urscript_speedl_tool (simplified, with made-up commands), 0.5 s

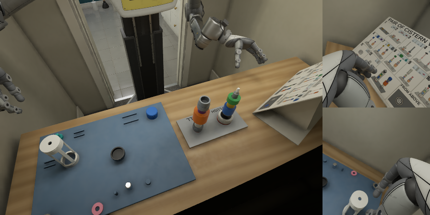R -385 324 275, 13 99 4, 30 -1 -95, 13, tips 15 30 134, 17 71 135, 7 47 81, -11 43 72. L 374 467 602, 23 46 -86, -97 0 -26, 104, tips 9 10 133, 25 -112 135, 6 -113 135, -11 -113 131. Base. Camera 600, -3 79 61, 100 3 0

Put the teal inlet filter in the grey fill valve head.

right: speedl(in_tool([0.061, -0.087, 0.026, 0.04, -0.21, -0.63]), a=5)
right: rq_move(223)
right: set_thumb([0.000, 0.000, 0.000])
right: set_index([0.000, 0.000, 0.000])
right: set_middle([0.000, 0.000, 0.000])
right: set_ring([0.000, 0.000, 0.000])
left: speedl(in_tool([0.000, 0.000, -0.001, 0.00, 0.00, 0.00]), a=5)
left: rq_move(0)
left: set_thumb([0.000, 0.000, 0.000])
left: set_index([0.000, 0.000, 0.000])
left: set_middle([0.000, 0.000, 0.000])
left: set_ring([0.000, 0.000, 0.000])
set_base([0.000, 0.000, 0.000])
